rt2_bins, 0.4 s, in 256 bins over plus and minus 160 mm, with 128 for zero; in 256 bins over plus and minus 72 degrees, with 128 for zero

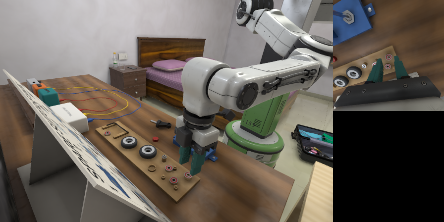R 836 238 62, 0 -1 -100, 2 100 -1, 33. Camera 1093 461 370, -54 -72 -44, -82 57 7

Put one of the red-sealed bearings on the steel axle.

0 127 128 127 128 128 128 166
